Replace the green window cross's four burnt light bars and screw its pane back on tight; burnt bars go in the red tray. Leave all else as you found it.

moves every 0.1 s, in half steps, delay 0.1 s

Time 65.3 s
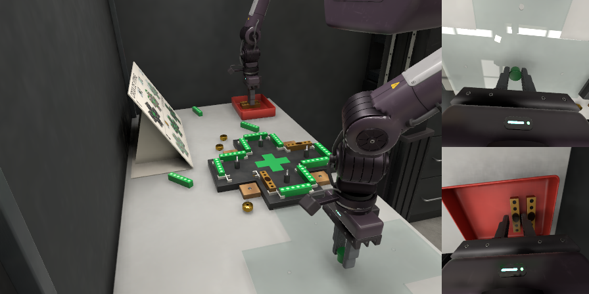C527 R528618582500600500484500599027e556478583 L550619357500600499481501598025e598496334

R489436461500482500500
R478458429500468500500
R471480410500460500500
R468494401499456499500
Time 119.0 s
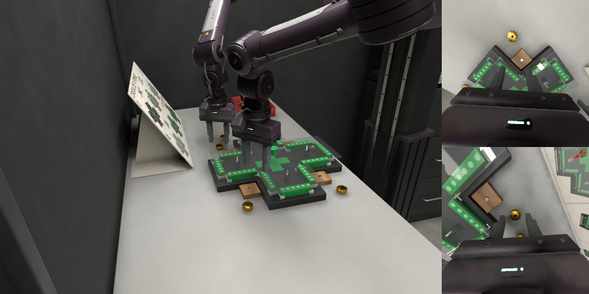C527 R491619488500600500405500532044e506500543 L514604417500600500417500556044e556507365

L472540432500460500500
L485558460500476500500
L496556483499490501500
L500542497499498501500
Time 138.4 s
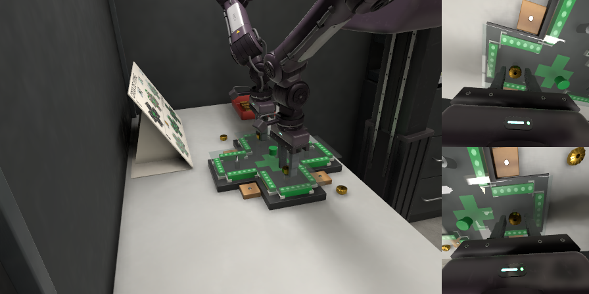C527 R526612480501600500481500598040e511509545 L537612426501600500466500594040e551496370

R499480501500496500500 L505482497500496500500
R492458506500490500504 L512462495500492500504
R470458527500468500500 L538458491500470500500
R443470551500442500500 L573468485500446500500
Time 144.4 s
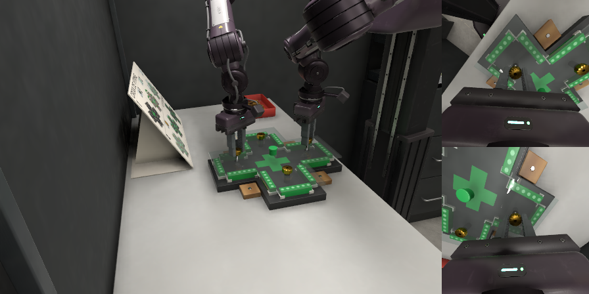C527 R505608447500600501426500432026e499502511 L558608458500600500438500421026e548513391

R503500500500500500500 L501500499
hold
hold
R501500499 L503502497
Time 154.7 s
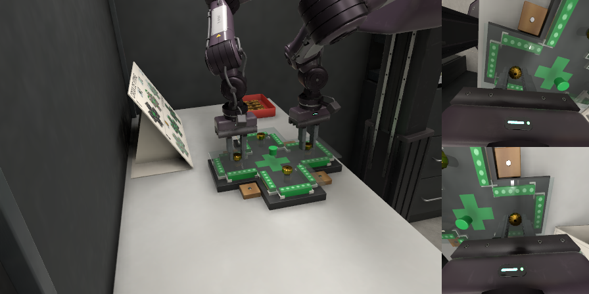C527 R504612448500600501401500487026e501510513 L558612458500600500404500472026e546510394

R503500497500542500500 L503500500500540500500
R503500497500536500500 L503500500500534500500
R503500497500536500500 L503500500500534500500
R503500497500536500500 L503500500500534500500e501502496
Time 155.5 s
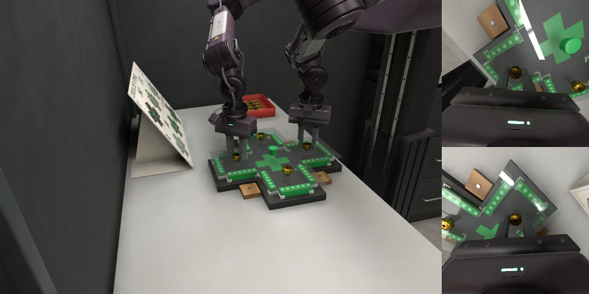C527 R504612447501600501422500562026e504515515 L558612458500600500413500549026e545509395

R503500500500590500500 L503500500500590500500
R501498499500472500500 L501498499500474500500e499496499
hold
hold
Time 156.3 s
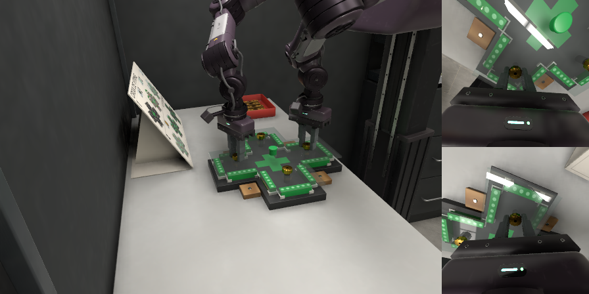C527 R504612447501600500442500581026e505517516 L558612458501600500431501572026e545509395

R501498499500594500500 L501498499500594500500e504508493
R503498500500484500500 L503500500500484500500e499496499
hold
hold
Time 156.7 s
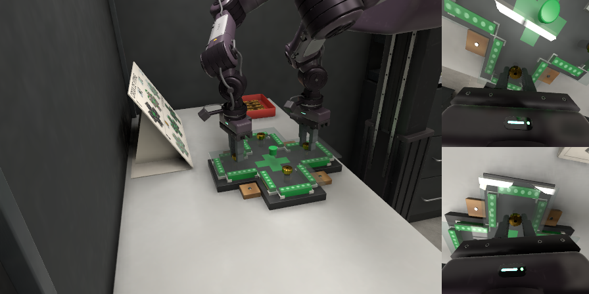C527 R504612447501600501450500587026e505519516 L558612458501600500441501580026e545509395

hold
hold
L503498500500540500500e504508493
L503498500500582500500e505510491
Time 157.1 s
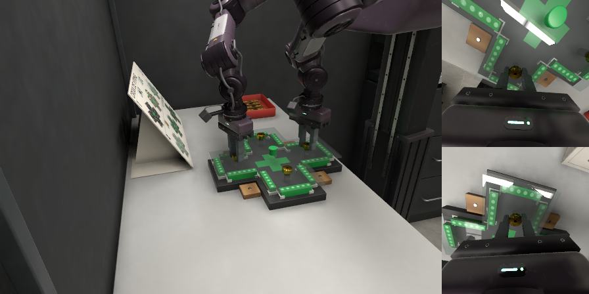C527 R504612447501600501449500586026e505518516 L558612458501600500441501581026e545508395

L503498500500602500500e500498500
L503500500500600500500e500500500
L503500500500574500500
L501498499501548501500
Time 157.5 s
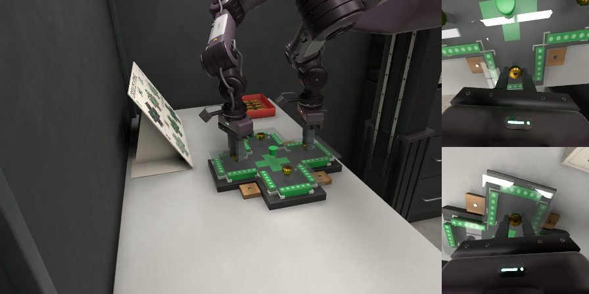C527 R504612447501600500449500586026e505518516 L559612458501600499506501600027e545509395

L503498500501540501500e497492500
L503498500500536500500e503504497
L503498500500536500500e505510494
L503498500500540500500
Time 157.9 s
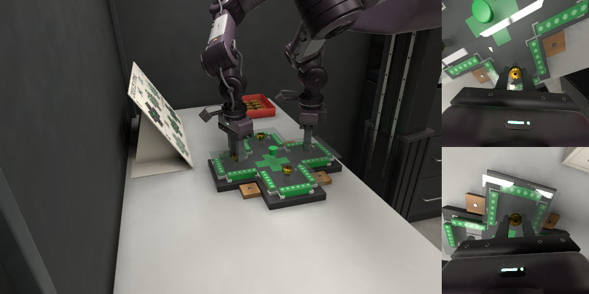C527 R504612447501600500449500586026e505518516 L558612458500600499534500594027e545509395

L503498500500562500500e501502496
L503498500500588500500e500498497
L503500500501600501500e500498497
L503500500501598501500e500498497
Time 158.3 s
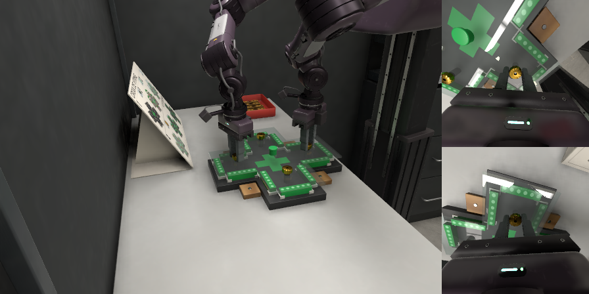C527 R504612447501600500449500586026e505518516 L558612458500600500576500564027e545509394

L503498500500574500500e503504494
L503498500500548500500
L503498500500538500500
L503498500500536500500
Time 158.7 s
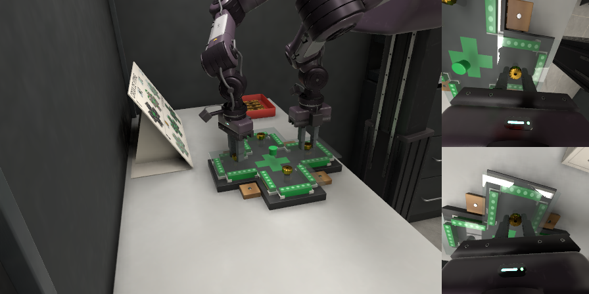C527 R504612447501600500449500586026e505518516 L558612458500600500598500521027e545510394

L503500500500536500500e501502496
L503500500500540500500e507512490
L503500497500562500500e501500496
L503498497501588501500e499492499
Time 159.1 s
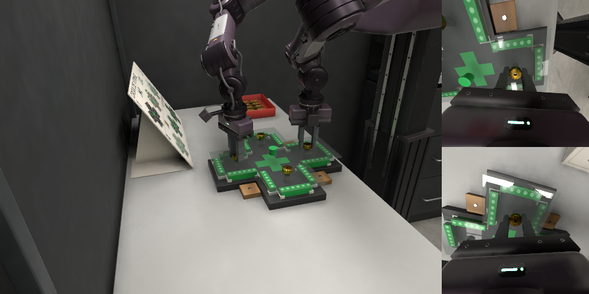C527 R504612447501600500449500586026e505518516 L558612458500600500600500491027e545510394

R503498500 L503498500500500500500e500498497
hold
hold
hold
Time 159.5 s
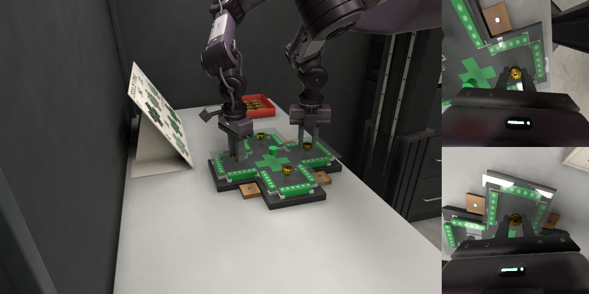C527 R504612447501600500449500586026e505518516 L558612458500600500599500483026e545509394

hold
L503500500500506500500
L503500500500544500500e499496499
L503500500500584500500e497494500
L503498500500478500500e500500497
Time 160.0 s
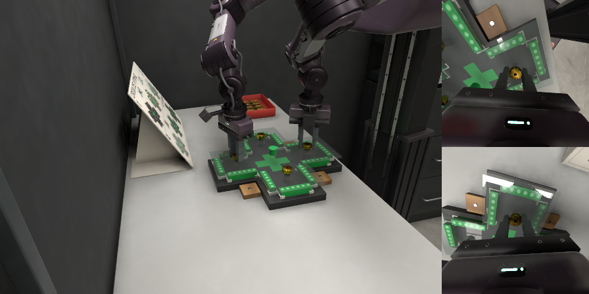C527 R504612447501600500449500586026e505518516 L558612458500600500593500462027e545509395

hold
hold
L503498500500498500500
hold
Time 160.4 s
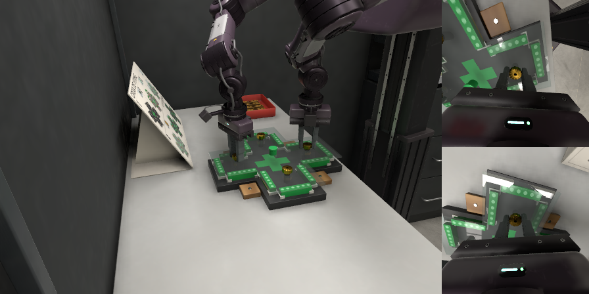C527 R504612447501600500449500586026e505518516 L558612458500600500598500479026e545509395

R503498500500500500518 L503498500500500500518
hold
hold
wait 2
L501500499
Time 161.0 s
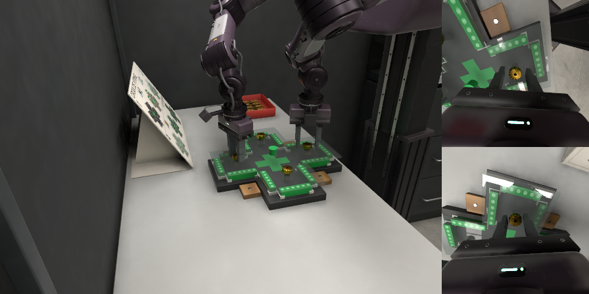C527 R504612447501600500449500586040e505518516 L558612459500600500598500479044e545509395

R501492499 L501494499
R501476499 L503476497
R501456499e487470499 L504458498
R503438500e477446496 L503442500
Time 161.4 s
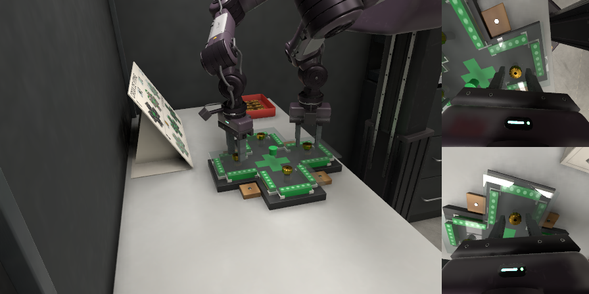C527 R504610447501600500449500586044e505517517 L558610458500600500598500479044e545508394

R506430503e474434499 L501432499
R508428509e478432504 L504430493
R511430521e482430514 L505432483e491442484
R518436537e487432529 L509436465e493418475
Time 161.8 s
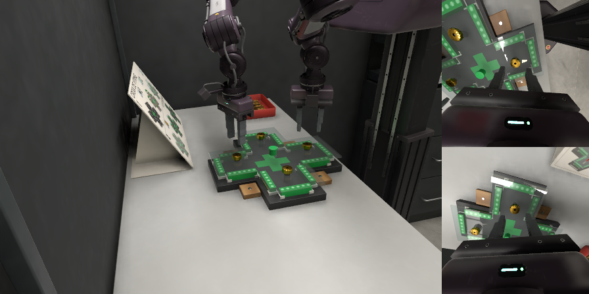C527 R505596448501600500449500586044e500504517 L558596458500600500598500479044e543500392

R521446548e495436539 L513444455e498418469
R522462547e501450535 L513460458e505446464
R517478534e501464525 L511478467e509472465
R509490516e500480508 L507490480
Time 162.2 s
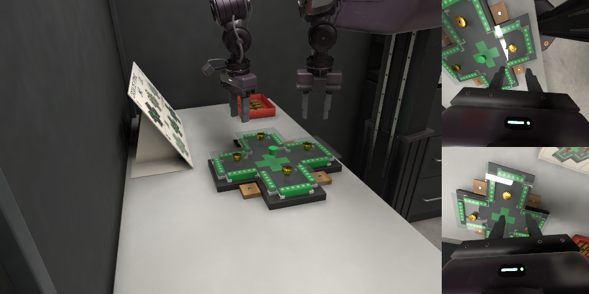C527 R508584458501600500449500586044e498490525 L560584450500600500598500479044e542485386

hold
R503500500
hold
L503500500
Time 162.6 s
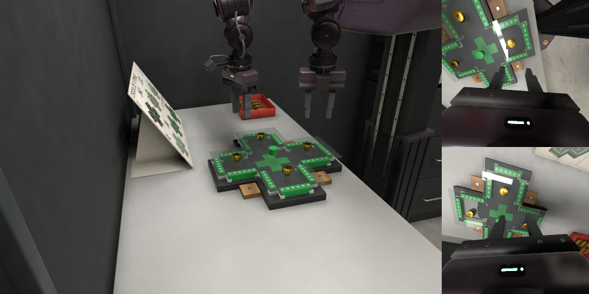C527 R509583460501600500449500586044e499488527 L561583447500600500598500479044e543484384

hold
hold
hold
hold
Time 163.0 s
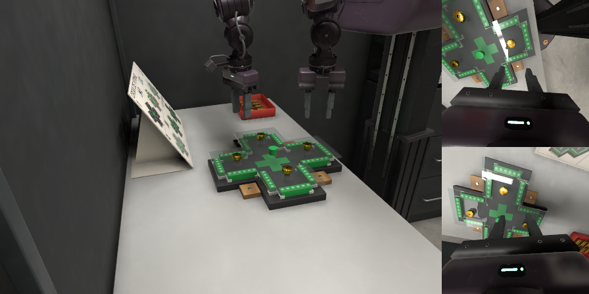C527 R509583460501600500449500586044e499488527 L561583447500600500598500479044e543484384

hold
hold
hold
hold
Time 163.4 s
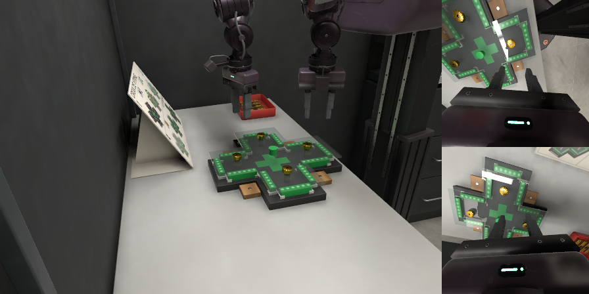C527 R509583460501600500449500586044e499488527 L561583447500600500598500479044e543484384

hold
hold
hold
hold
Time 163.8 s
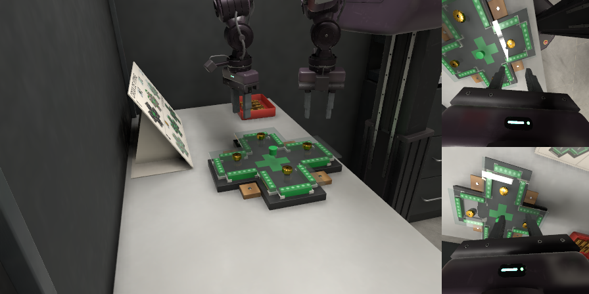C527 R509583460501600500449500586044e499488527 L561583447500600500598500479044e543484384

done
